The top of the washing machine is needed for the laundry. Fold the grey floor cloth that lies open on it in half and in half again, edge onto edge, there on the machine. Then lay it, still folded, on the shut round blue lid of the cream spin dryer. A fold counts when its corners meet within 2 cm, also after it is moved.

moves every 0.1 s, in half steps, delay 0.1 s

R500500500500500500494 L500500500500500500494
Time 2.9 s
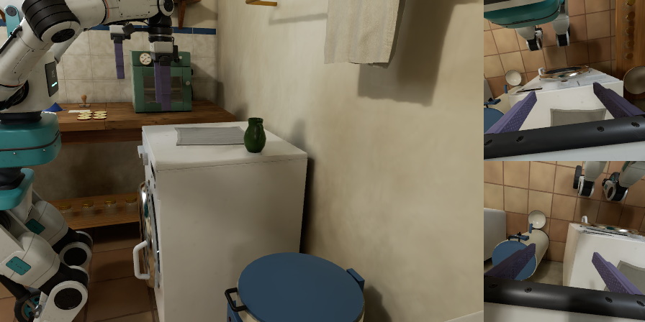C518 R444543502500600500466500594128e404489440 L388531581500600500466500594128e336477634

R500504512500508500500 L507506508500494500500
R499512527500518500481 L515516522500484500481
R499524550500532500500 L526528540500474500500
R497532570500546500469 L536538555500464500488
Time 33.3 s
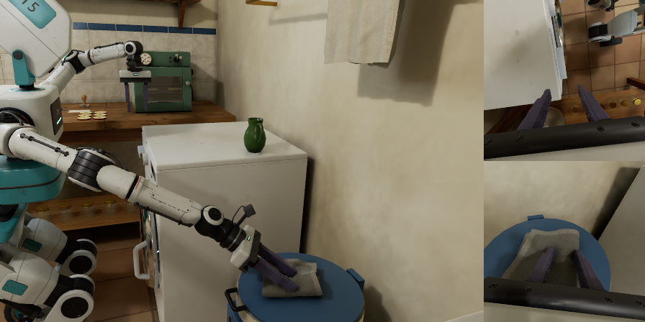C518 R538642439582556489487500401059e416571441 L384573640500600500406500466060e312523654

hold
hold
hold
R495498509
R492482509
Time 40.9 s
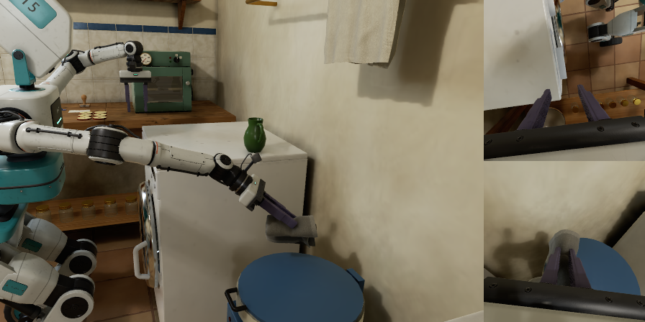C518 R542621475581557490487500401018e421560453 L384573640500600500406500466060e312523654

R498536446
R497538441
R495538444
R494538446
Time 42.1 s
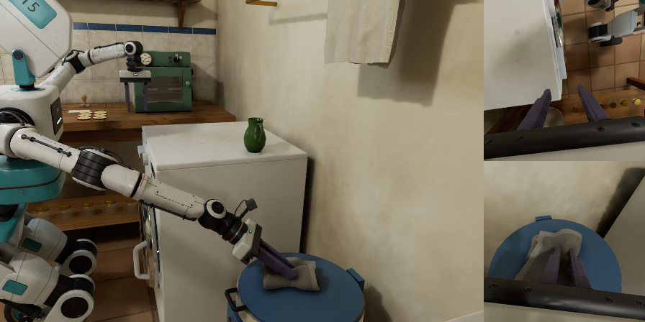C518 R539642446582557490488501401018e417572442 L384573640500600500406500466060e312523654

R498508495499500502540
R497506501499500502531
hold
hold
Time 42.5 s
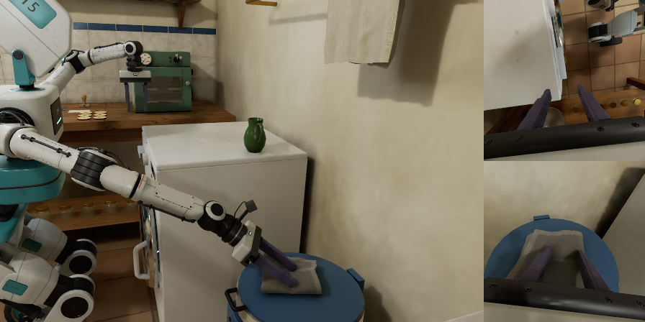C518 R539642445582557490488500401058e416572442 L384573640500600500406500466060e312523654

hold
hold
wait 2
R499498502
R499486502
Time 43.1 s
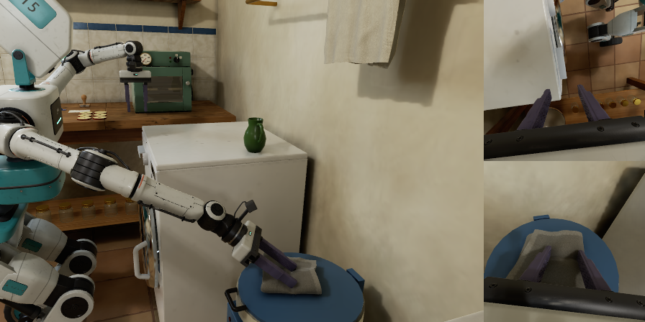C518 R539642445582557490487500401060e416572442 L384573640500600500406500466060e312523654

R499472502e500472491
R499464497502500501490
R498468487510500499500
R498480478519500499486
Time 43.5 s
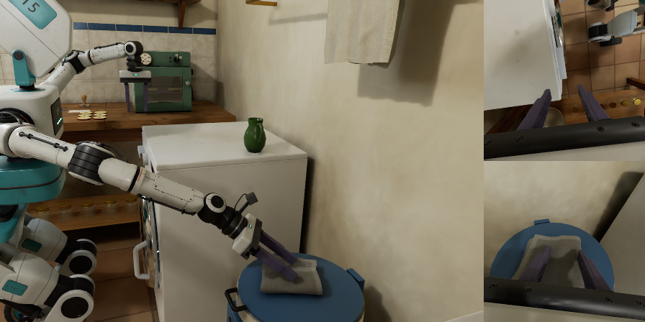C518 R539635443582557491488503401060e416567439 L384573640500600500406500466060e312523654

R499490477520500497500
R501492482515500497500
R500496491
hold
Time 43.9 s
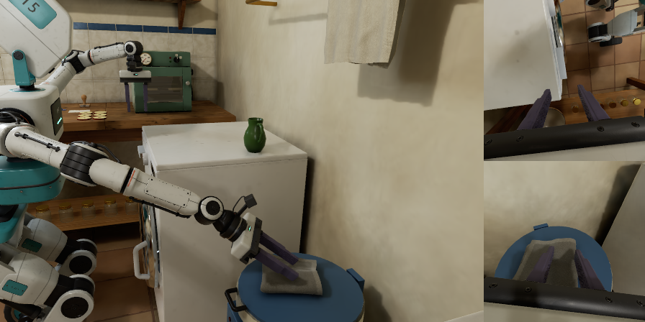C518 R539634440582557498488514402046e414566435 L384573640500600500406500466060e312523654

hold
hold
R500510488503500499503
R498522478507500499506
R499528477507500499500
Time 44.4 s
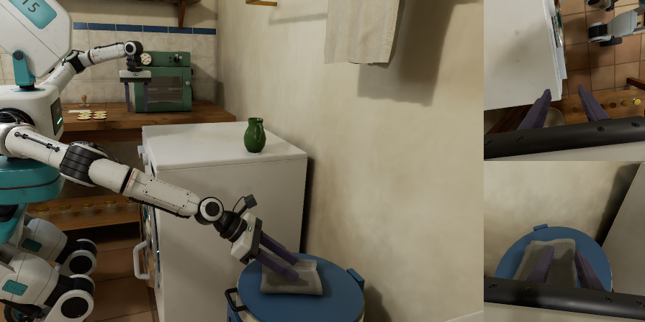C518 R539635438582557499488516402046e414568435 L384573640500600500406500466060e312523654

R501526482505500498500
R499526493
R499528497
R502526501
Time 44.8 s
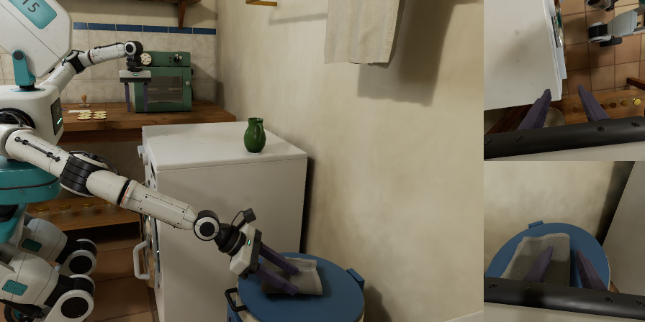C518 R538641435583556501488519403052e413574436 L384573640500600500406500466060e312523654

R501526503
R499522502
R499518502500500500482
R499518502
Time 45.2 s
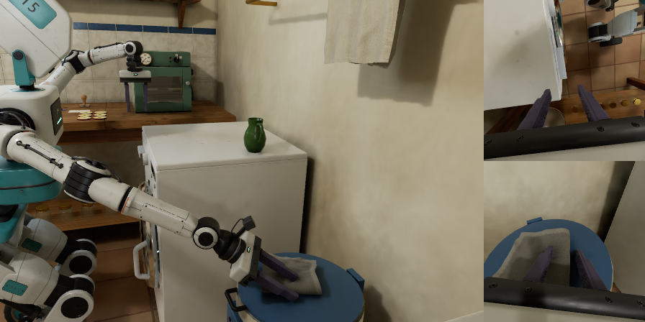C518 R539644435583555501488520403052e413578438 L383573640500600500406500466060e312523654

R498516503498500503465
R497516505
R499516506498500503460
R497518501497500505463
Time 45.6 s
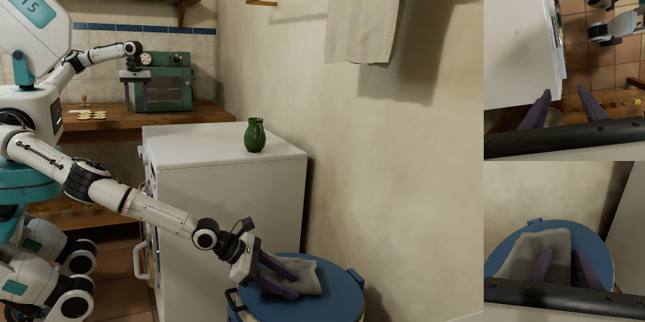C518 R539644437584554501488521403027e414578439 L383573640500600500406500466060e312523654

hold
R495522497
R494522499
R496522500
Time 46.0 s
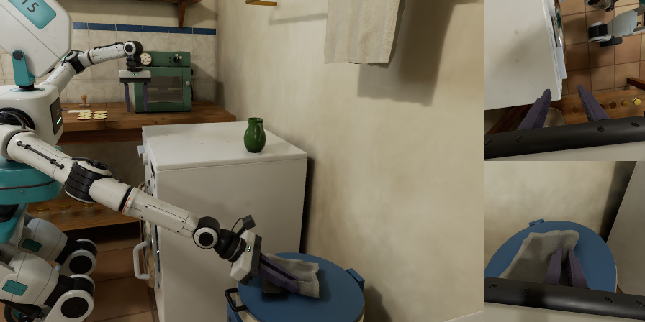C518 R539644437584554501488521403012e414578439 L383573640500600500406500466060e312523654

R495522502
hold
R495522502
R494522503
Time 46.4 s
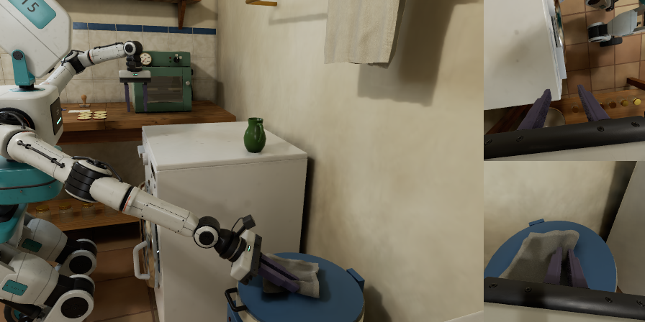C518 R539644437584554501488520403012e414578439 L383573640500600500406500466060e312523654

hold
hold
R495504509
R497484514
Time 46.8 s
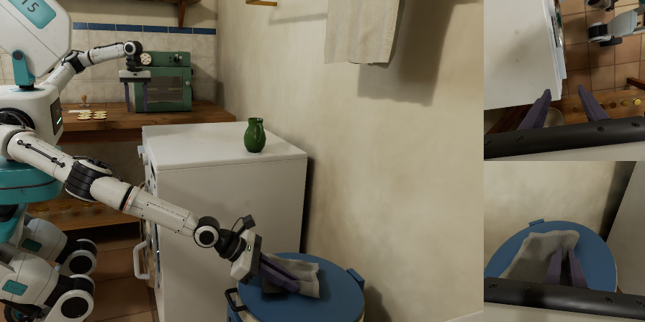C518 R539643437584554501488520403012e414576439 L383573640500600500406500466060e312523654

R498458520
R499430522
R501420526
R502424533
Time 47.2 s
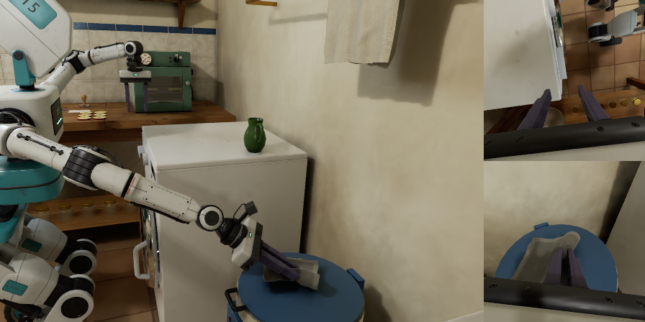C518 R539633441583556500487519403011e414564435 L384573640500600500406500466060e312523654

R504430541
R505432549
R504438558
R504444562
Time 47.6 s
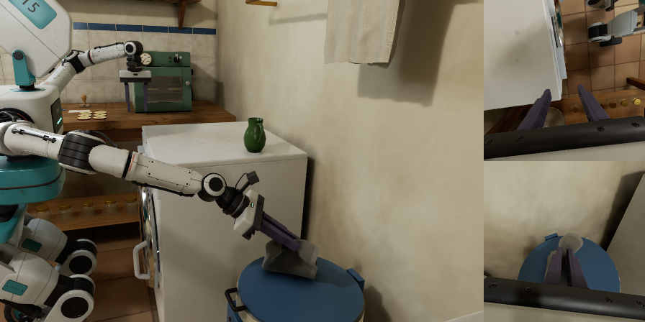C518 R540617451582557500487519403011e414557435 L384573640500600500406500466060e312523654

R506452567
R508458571
R508472576
R508484576
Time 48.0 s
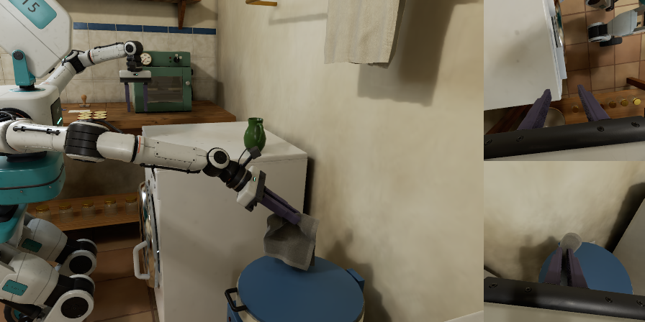C518 R541607466582557501487519403011e417553442 L384573640500600500406500466060e312523654

R508494564
R506500547
R502502524
hold
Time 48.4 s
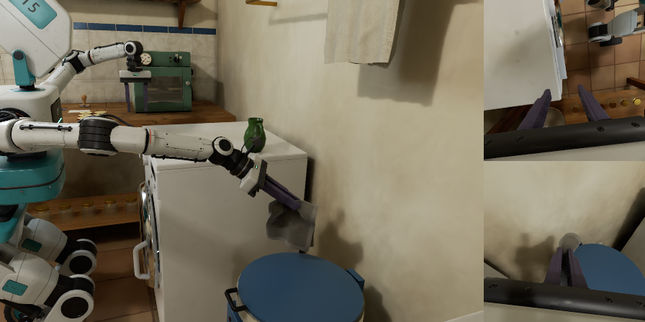C518 R543606478582557501487519403011e420553449 L384573640500600500406500466060e312523654

hold
hold
R500500500
hold
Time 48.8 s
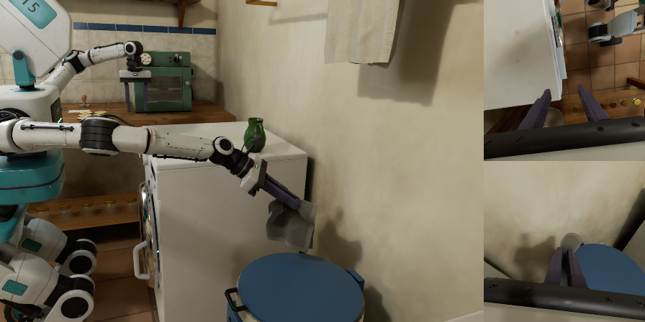C518 R543606479582557501488519403011e420553449 L384573640500600500406500466060e312523654

hold
hold
hold
hold
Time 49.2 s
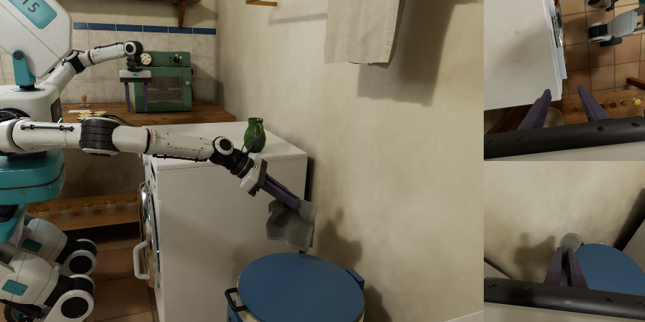C518 R543606479582557501488519403011e420553449 L384573640500600500406500466060e312523654

hold
hold
hold
hold
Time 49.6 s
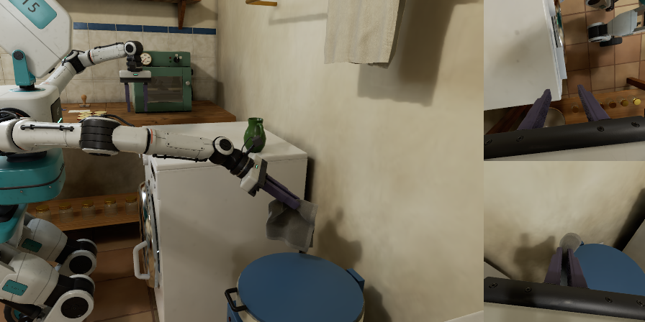C518 R543606479582557501488519403011e420553449 L384573640500600500406500466060e312523654

hold
hold
hold
hold
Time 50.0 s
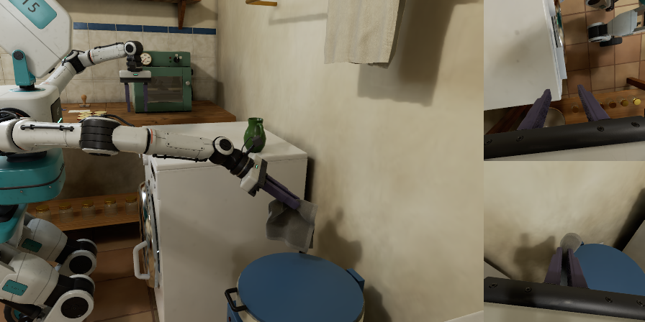C518 R543606479582557501488519403011e420553449 L384573640500600500406500466060e312523654

hold
hold
hold
hold
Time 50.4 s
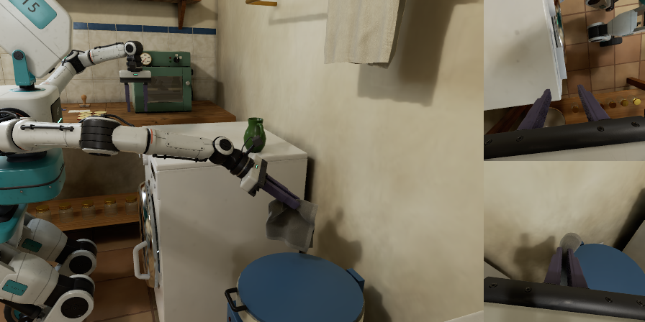C518 R543606479582557501488519403011e420553449 L384573640500600500406500466060e312523654

hold
R503502515
R505506535
R508512555
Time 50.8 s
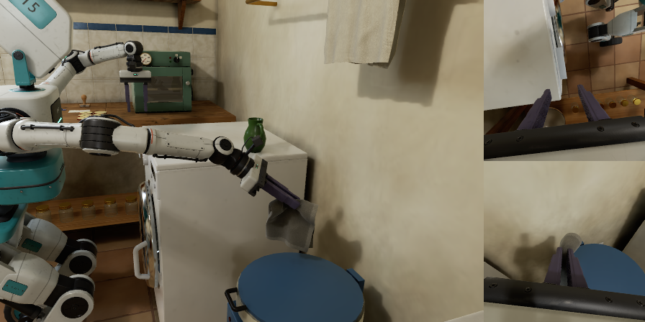C518 R543606481582557501488519403011e421554452 L384573640500600500406500466060e312523654

R510518568
R511522575
R511526570
R507536552
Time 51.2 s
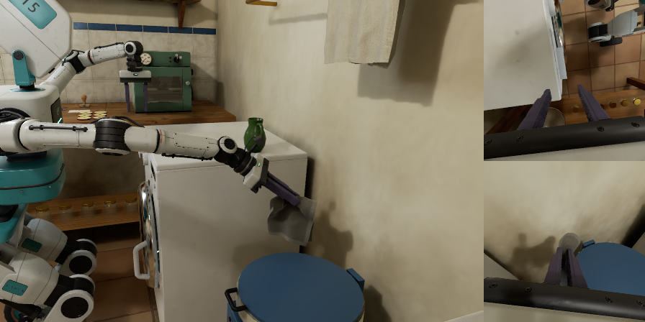C518 R545611496582557501487519403011e423558466 L384573640500600500406500466060e312523654

R504548530
R502550501
R497546477
R494528453
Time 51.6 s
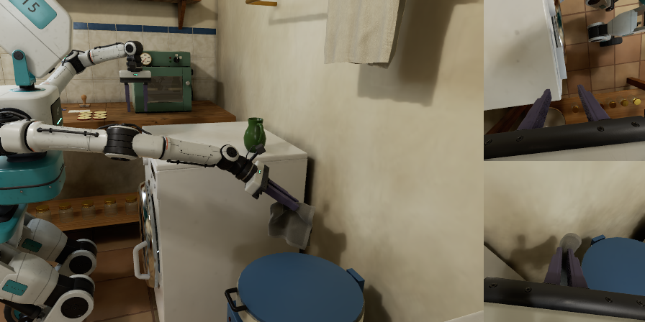C518 R546621500582557500487519403011e423565470 L384573640500600500406500466060e312523654

R491514438e498488446
R491504431e495484440
R491506431e489490441
R493508432e490494448
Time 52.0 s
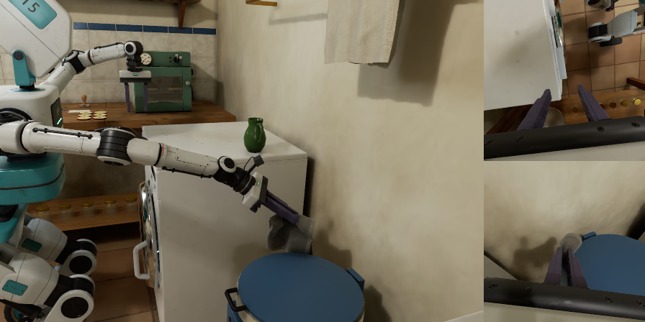C518 R544624486583556501488519403011e422563458 L384573640500600500406500466060e312523654

R491510431e490492453
R491514431e487500454
R491520431e487506458
R491524431
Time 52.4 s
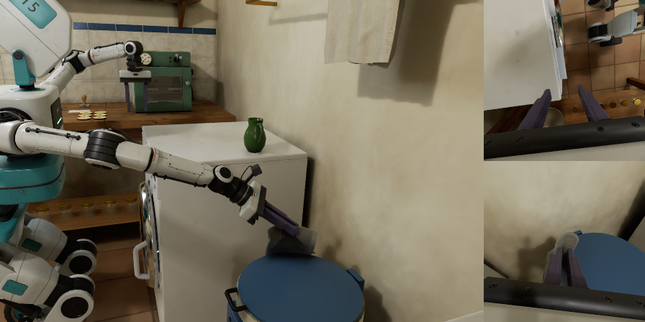C518 R543627471583556501488519403011e420562448 L384573640500600500406500466060e312523654

R491522431
R492524433
R494526437
R492528441
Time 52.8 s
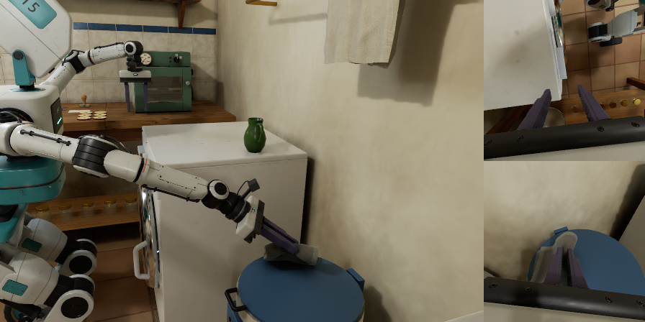C518 R541632457582557501488519403011e417565441 L384573640500600500406500466060e312523654

R492528441
R493530443e490524485
R495530444e487532486
R495526451
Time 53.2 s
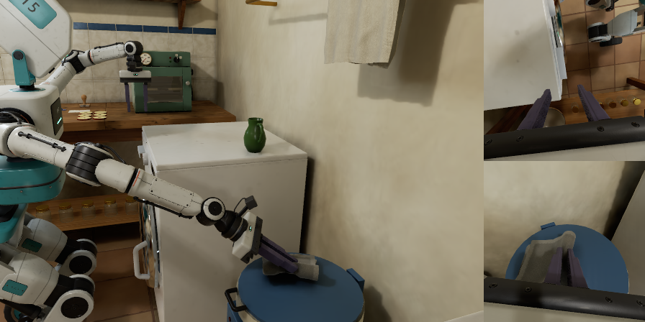C518 R539638444582557501488519403011e415570437 L384573640500600500406500466060e312523654

R496520459
R496514470498500499500
R497510480498500499539
R500506491
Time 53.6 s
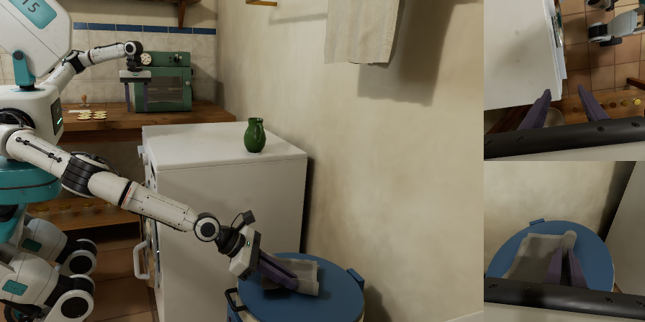C518 R538642436583556501487519403011e413574436 L384573640500600500406500466060e312523654

R500504496
hold
hold
hold
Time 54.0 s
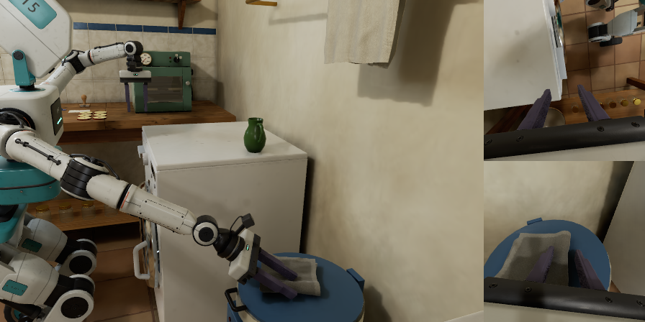C518 R538643435583556500487519403050e413575436 L384573640500600500406500466060e312523654

hold
hold
R497486501
R495470502
R488454500
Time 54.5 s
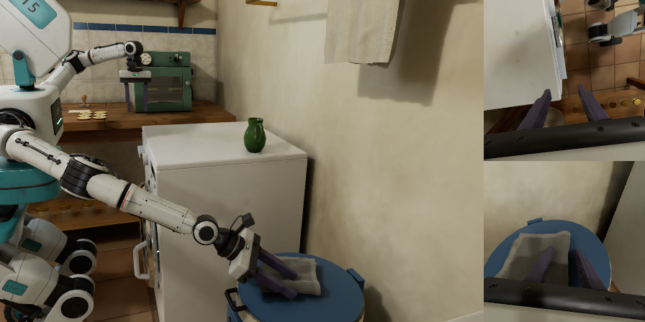C518 R538641435583556500488519403050e413572434 L384573640500600500406500466060e312523654

R480444503499500502504
R469436506494500503500
R459430511487500502508
R454424516483500502500
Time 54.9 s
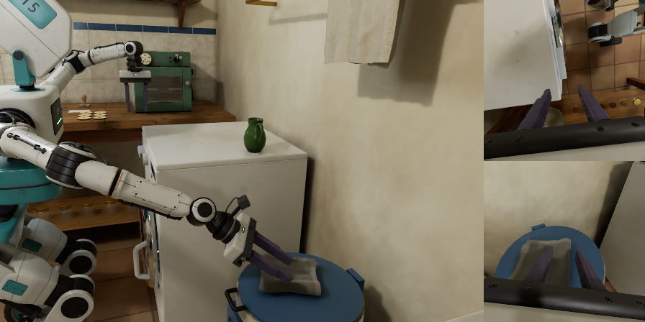C518 R532628436582557498487515402057e407562424 L384573640500600500406500466060e312523654

R450422515481500501500
R455432514483500502500
R467450509487500502500
R483472506492500502500
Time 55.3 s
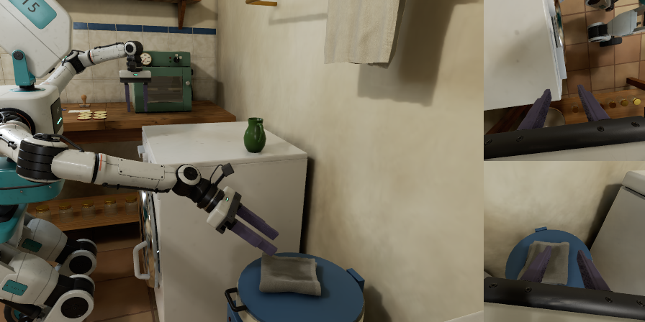C518 R523612439582557491487502401058e400557416 L384573640500600500406500466060e312523654

R494490503497500501503
hold
hold
hold
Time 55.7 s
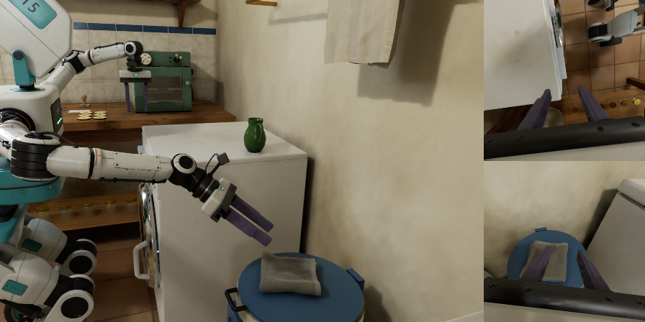C518 R521610440581557489487500401060e399556416 L384573640500600500406500466060e312523654

hold
hold
R502506522500500504500
R504512546501500510500
R508518571501500514500
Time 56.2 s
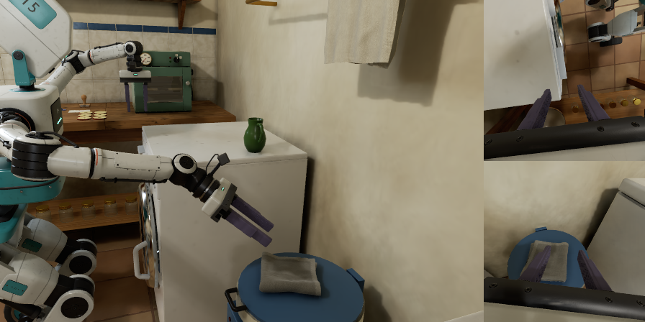C518 R521611442581558490487500401061e400556417 L384573640500600500406500466060e312523654

R510524588502500517500
R510526600502500517500e550490570
R509524602502500517500e552488580
R510522600502500517500
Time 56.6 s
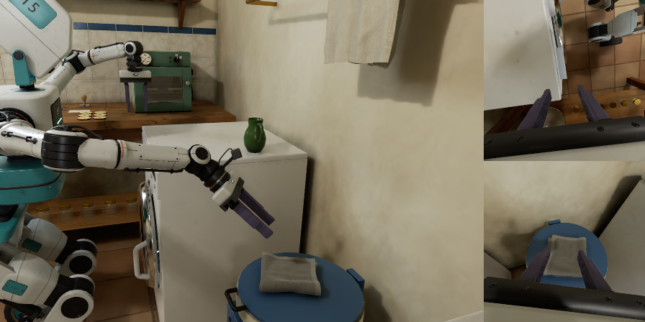C518 R524616462572569491487500401061e413554433 L384573640500600500406500466060e312523654

R510526600504500518500
R510526600504500518500
R511524595502500517500
R509520578501498514500
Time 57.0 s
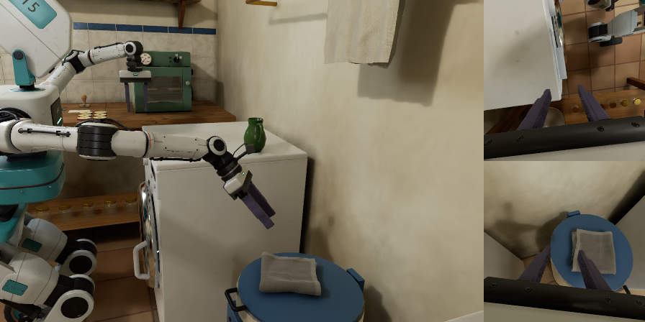C518 R526621484562578492487500401061e421556454 L384573640500600500406500466060e312523654

R505514556501498510500
R503506527
R502502508
R501500498500500500500
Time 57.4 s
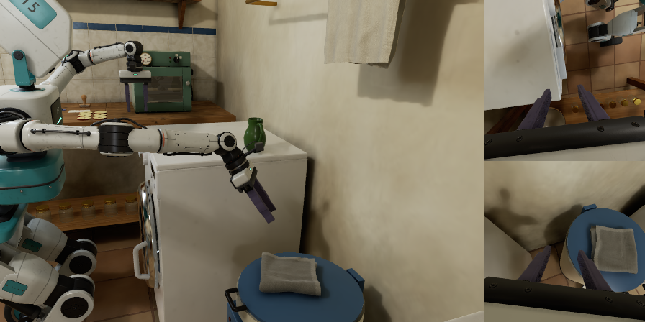C518 R527624495557582493488500401061e423558464 L384573640500600500406500466060e312523654

hold
hold
R500500500
hold
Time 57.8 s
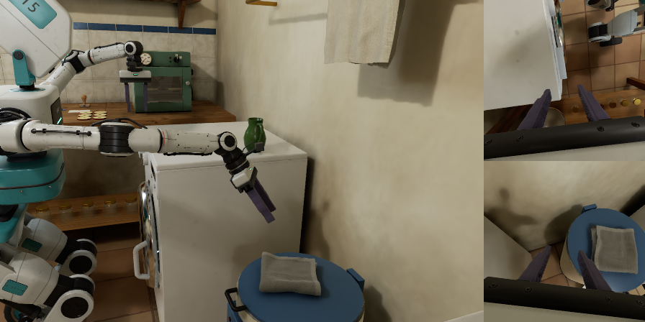C518 R527624495557582493488500401061e423558464 L384573640500600500406500466060e312523654

hold
hold
hold
hold
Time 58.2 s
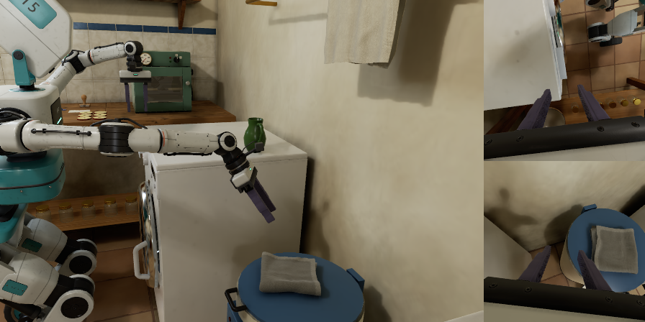C518 R527624495557582493488500401061e423558464 L384573640500600500406500466060e312523654

hold
hold
hold
hold
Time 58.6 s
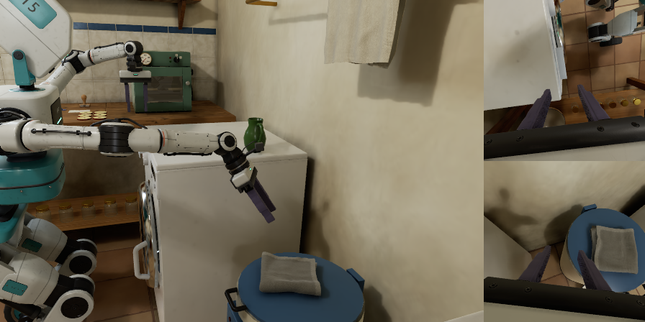C518 R527624495557582493488500401061e423558464 L384573640500600500406500466060e312523654

done
